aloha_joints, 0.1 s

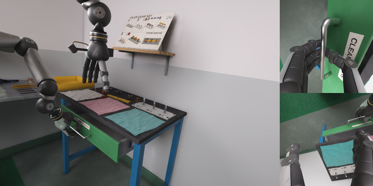R joints 129 11 -124 84 -70 40 69, 581 -82 1034, 0 0 -100, 0 100 0, 126, tips 0 -75 145, 23 74 147, 0 74 147, -23 74 147. L joints 84 28 -124 103 -48 -52 -10, 583 172 703, 61 12 -78, 77 15 63, 0, tips 0 3 142, 23 -12 145, 0 -12 145, -23 -11 146. Torso joints 665. Base. Camera 365 -591 1153, 63 74 -25, 78 -62 11
[1.465, 0.487, -2.169, 1.797, -0.844, -0.905, -0.175, 0.00, 0.000, 0.003, 0.142, 0.023, -0.012, 0.145, 0.000, -0.012, 0.145, -0.023, -0.011, 0.146, 2.250, 0.195, -2.160, 1.465, -1.216, 0.701, 1.198, 1.00, 0.000, -0.075, 0.145, 0.023, 0.074, 0.147, 0.000, 0.074, 0.147, -0.023, 0.074, 0.147, 0.665, 0.000, 0.000, 0.000]

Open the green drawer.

[1.460, 0.495, -2.144, 1.849, -0.917, -0.910, -0.113, 0.00, 0.000, -0.016, 0.131, 0.023, 0.000, 0.140, 0.000, 0.000, 0.140, -0.023, 0.000, 0.141, 2.251, 0.198, -2.158, 1.472, -1.215, 0.698, 1.202, 1.00, 0.000, -0.075, 0.145, 0.023, 0.074, 0.147, 0.000, 0.074, 0.147, -0.023, 0.074, 0.147, 0.666, 0.000, 0.000, 0.000]
